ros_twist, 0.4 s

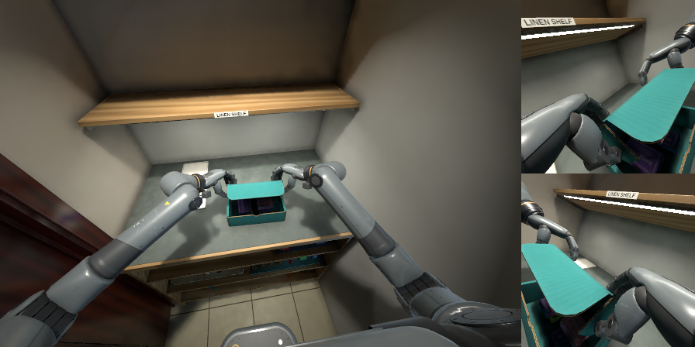R 590 -147 997, 8 42 -90, 87 41 27, 40, tips 17 18 123, 26 75 125, 6 73 124, -15 73 121. L 596 51 995, 7 -42 -91, -86 44 -27, 40, tips 18 -18 124, 26 -75 125, 6 -74 125, -15 -73 121. Base. Camera 131 -11 1524, 71 -9 -70, -13 -99 0

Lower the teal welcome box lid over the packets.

right_twist: {linear: {x: -0.030, y: -0.010, z: -0.057}, angular: {x: 0.03, y: -0.08, z: 0.00}}
right_gripper: {position: 0.054}
right_thumb: {thumb_x: 0.000, thumb_y: -0.015, thumb_z: 0.000}
right_index: {index_x: 0.004, index_y: 0.017, index_z: 0.000}
right_middle: {middle_x: 0.000, middle_y: 0.016, middle_z: 0.000}
right_ring: {ring_x: -0.001, ring_y: 0.015, ring_z: 0.000}
left_twist: {linear: {x: -0.030, y: 0.010, z: -0.056}, angular: {x: -0.03, y: -0.08, z: 0.00}}
left_gripper: {position: 0.053}
left_thumb: {thumb_x: -0.001, thumb_y: 0.017, thumb_z: 0.000}
left_index: {index_x: 0.004, index_y: -0.017, index_z: 0.000}
left_middle: {middle_x: 0.000, middle_y: -0.014, middle_z: 0.000}
left_ring: {ring_x: -0.001, ring_y: -0.015, ring_z: 0.000}
cmd_vel: {linear: {x: 0.000, y: 0.000}, angular: {z: 0.000}}
